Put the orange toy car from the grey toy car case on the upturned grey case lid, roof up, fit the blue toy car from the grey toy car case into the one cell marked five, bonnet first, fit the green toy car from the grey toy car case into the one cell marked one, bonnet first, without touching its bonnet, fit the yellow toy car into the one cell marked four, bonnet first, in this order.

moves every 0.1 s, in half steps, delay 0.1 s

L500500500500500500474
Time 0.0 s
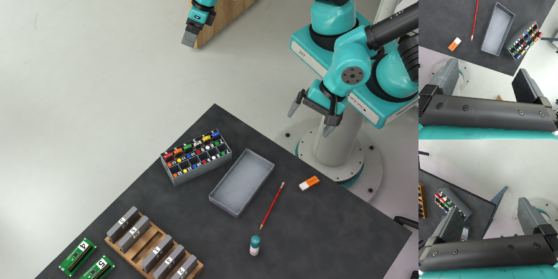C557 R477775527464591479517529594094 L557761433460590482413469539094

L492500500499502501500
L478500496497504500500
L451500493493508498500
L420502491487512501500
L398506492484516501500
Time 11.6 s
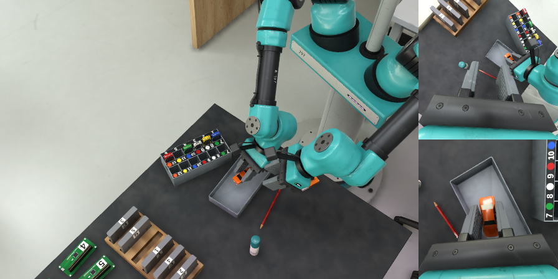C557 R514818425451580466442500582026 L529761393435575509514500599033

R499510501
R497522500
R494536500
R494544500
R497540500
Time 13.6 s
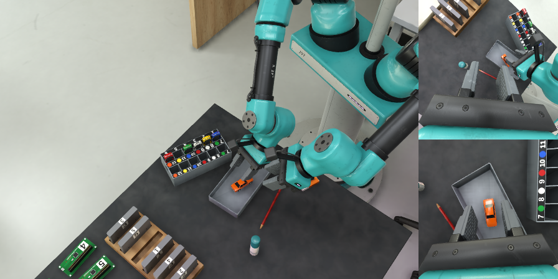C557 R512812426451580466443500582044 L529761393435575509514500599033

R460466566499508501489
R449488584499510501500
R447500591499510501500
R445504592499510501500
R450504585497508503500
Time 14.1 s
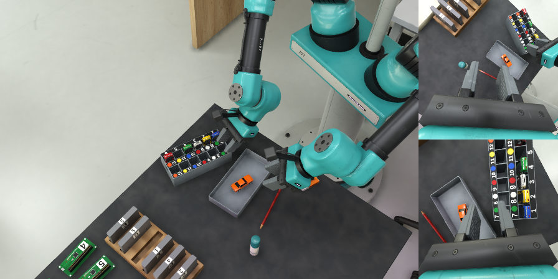C557 R499806449447578469450501587033 L529761393435575509514500599033

R461504564500506503500
R475502541501504501500
R489500521
R495500507500502500500
hold
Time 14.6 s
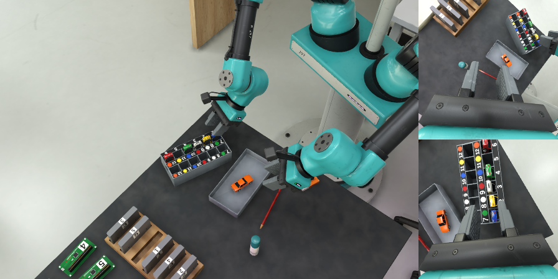C557 R493806460445578470452500588033 L529761393435575509514500599033

hold
R500510500
R499524501500502500500
R497534503
R499538501500502500488
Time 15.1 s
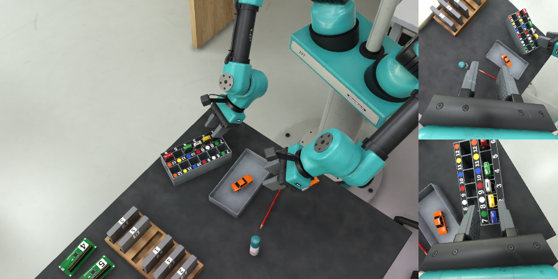C557 R493810460444578470454501589033 L529761393435575509514500599033

R500532503
R500520503
R500510500
hold
R500500500
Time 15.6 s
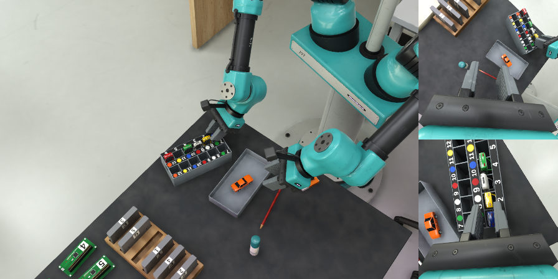C557 R493816460444578471454501589021 L529761393435575509514500599033

R500500500500502500479
hold
R500500500500500500500
hold
hold
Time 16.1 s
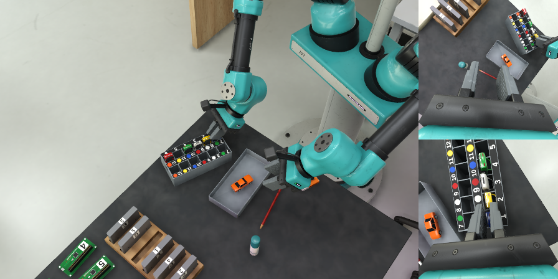C557 R493816460444578471455501589011 L529761393435575509514500599033

hold
R500488500
R500472500
R500450500
R500434500
R500428500
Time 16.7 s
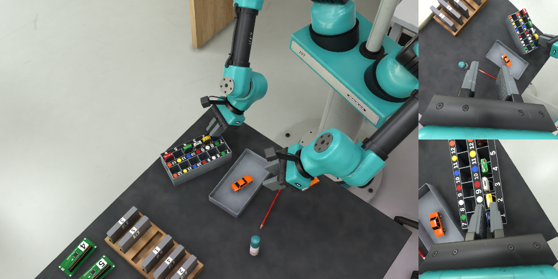C557 R493810460444578471455501589010 L529761393435575509514500599033

R499432499
R486446494
R471464486
R446484473
R426496462
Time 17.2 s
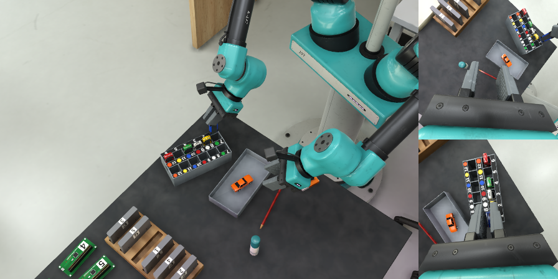C557 R488794458444578471455501589010 L529761393435575509514500599033

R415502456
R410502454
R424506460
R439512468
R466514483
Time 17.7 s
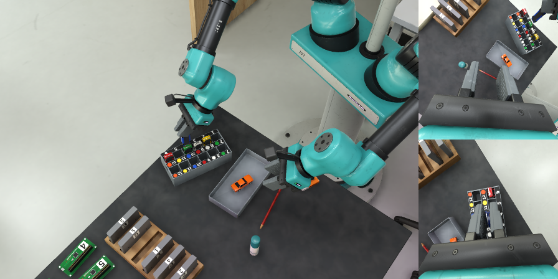C557 R468794447444578471455500589010 L529761393435575509514500599033

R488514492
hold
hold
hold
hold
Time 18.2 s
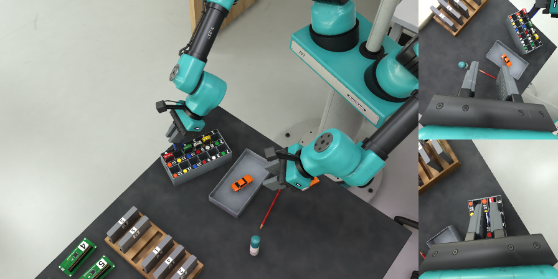C557 R463797445444578471455501589010 L529761393435575509514500599033

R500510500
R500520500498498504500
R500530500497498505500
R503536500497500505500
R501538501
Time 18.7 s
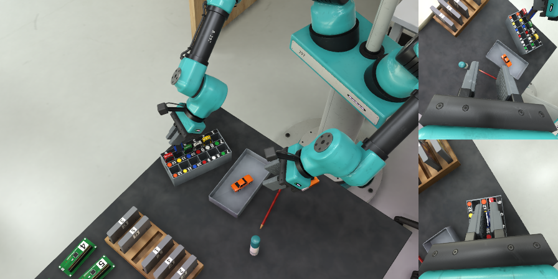C557 R463800445443576469454501589010 L529761393435575509514500599033

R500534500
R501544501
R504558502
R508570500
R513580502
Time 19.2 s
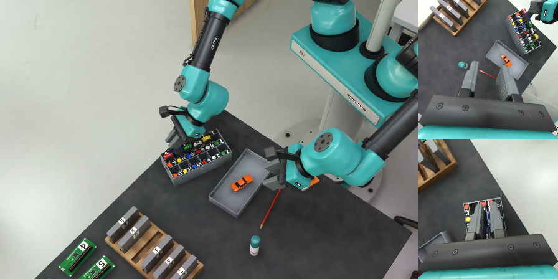C557 R462805445439573468454501589011 L529761393435575509514500599033

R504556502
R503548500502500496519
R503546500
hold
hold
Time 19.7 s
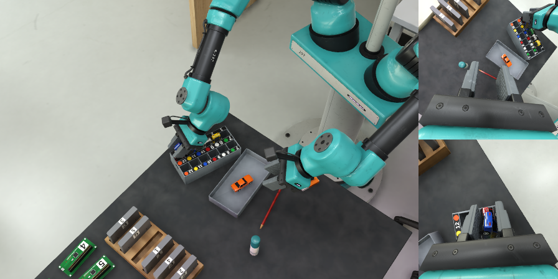C557 R463816445441575470454500589031 L529761392435575509514500599033

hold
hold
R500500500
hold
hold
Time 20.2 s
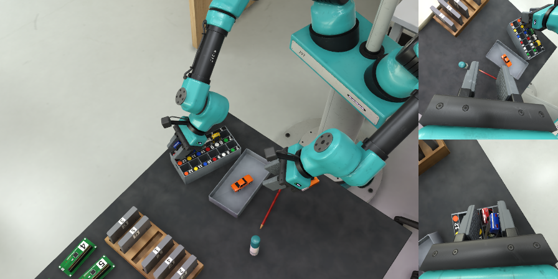C557 R463816445442575469454501589033 L529761393435575509514500599033

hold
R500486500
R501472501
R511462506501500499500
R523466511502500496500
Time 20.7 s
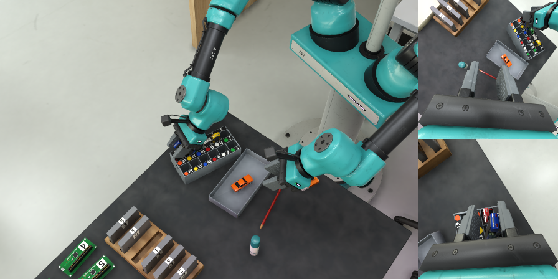C557 R464812445442575469454501589033 L529761393435575509514500599033

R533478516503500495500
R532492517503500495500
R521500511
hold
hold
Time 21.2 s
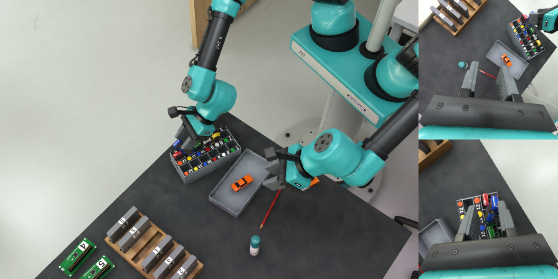C557 R470808449444578471454501589033 L529761393435575509514500599033

hold
hold
hold
hold
hold
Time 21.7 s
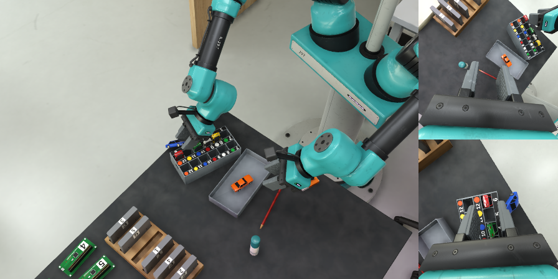C557 R470808449444578471454501589033 L529761393435575509514500599033

hold
hold
hold
hold
hold
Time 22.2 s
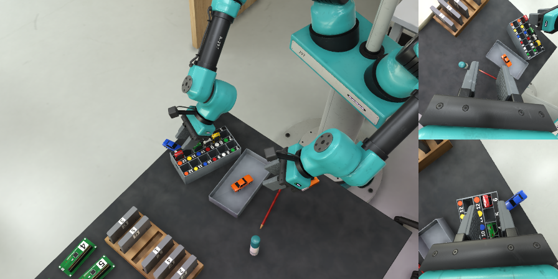C557 R470808449444578471454501589033 L529761393435575509514500599033

hold
hold
hold
hold
hold
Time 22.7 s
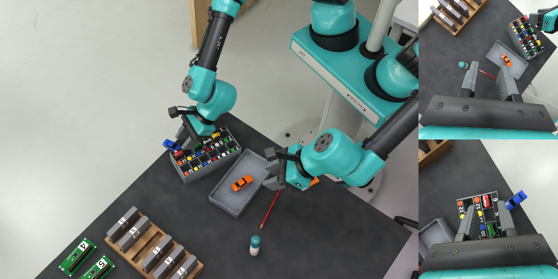C557 R470808449444578471454501589033 L529761393435575509514500599033

hold
hold
hold
hold
hold
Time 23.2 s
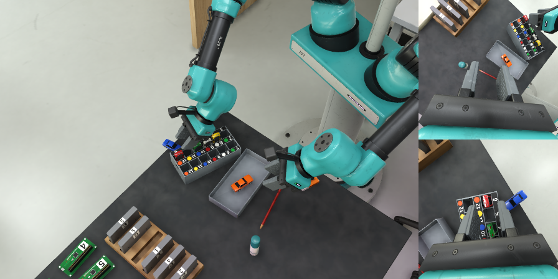C557 R470808449444578471454501589033 L529761393435575509514500599033

hold
R503500500
R513502502501498499500
R522506504501496499500
R531514507499494499500
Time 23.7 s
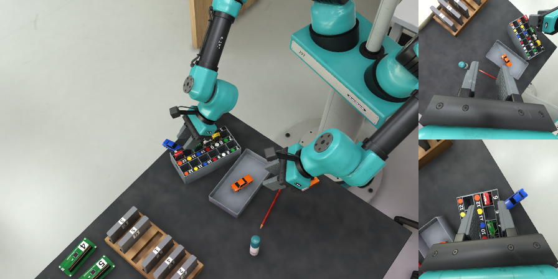C557 R472808449445578471454500589033 L529761393435575509514500599033

R534522508499494499500
R521526505
R506526500500498500488
R500522500
R500514500
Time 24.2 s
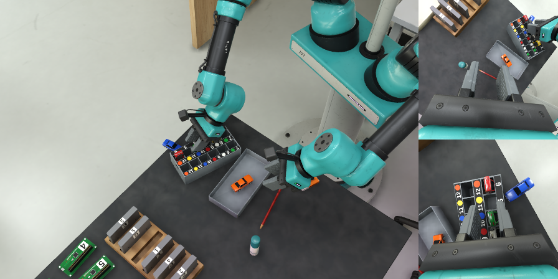C557 R477815450447578468450501587025 L529761393435575509514500599033

R500506500
hold
R499500501500500500479
hold
hold
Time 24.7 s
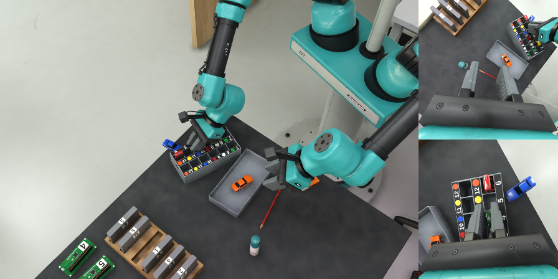C557 R477816450447578468450501587011 L529761393435575509514500599033

hold
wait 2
R500486500
R500468500
R501448499
R501432499
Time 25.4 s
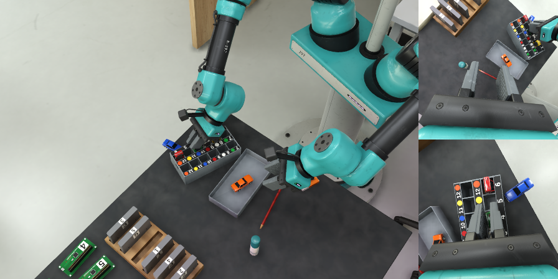C557 R477811450447578468450501587011 L529761393435575509514500599033

R500424500
R504430502
R516450509
R534470520
R560488534
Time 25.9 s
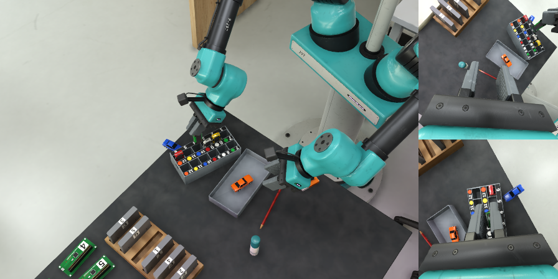C557 R480794452447578468450501587011 L529761393435575509514500599033

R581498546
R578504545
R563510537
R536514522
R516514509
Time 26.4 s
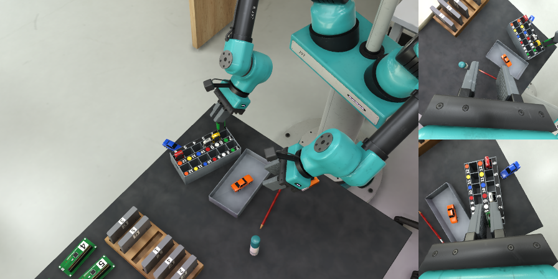C557 R498795462447578468450501587011 L529761393435575509514500599033

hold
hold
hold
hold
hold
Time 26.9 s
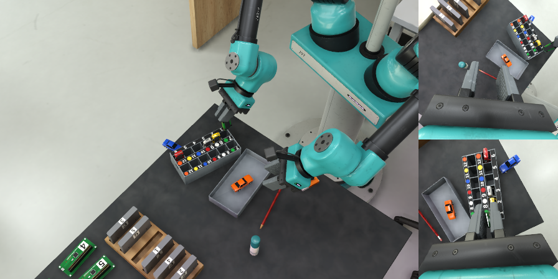C557 R499796463447578468450501587011 L529761393435575509514500599033

hold
hold
R485500492500500503500 L496498501501500501500
R468498483498502504500 L491494502504500502500
R449496470497502505500 L484490506510498505500
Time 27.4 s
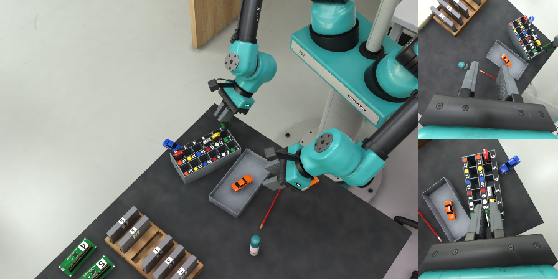C557 R498796462446578468450501587011 L528761393435575510514500599033

R434494460495500510500 L478486512512498508500
R427496458494500511500 L475486511511498509500
R433498464494500508500 L477484510511496509500
R455504473497500505500 L483488508509498508500
R475508484498500504500 L490494504
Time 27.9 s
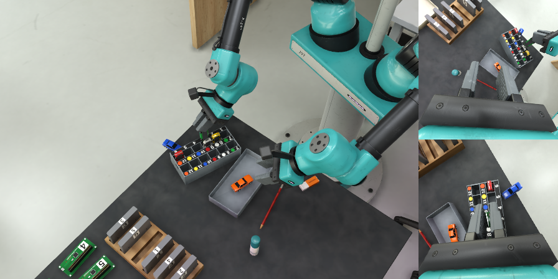C557 R481795453441573466451501587011 L523757395430569515512491599033

R492506494 L496496501501498501500
hold
R500500500 L500500500
hold
R500500500
R500508500499498501500
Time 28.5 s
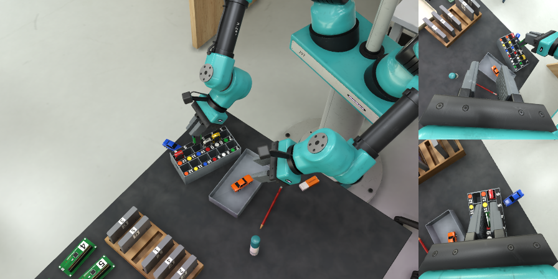C557 R478796451439571465451501587011 L521757396428568516512489599033

R500518500
R500530500499500501500
R500536500
R500538500
R500538500
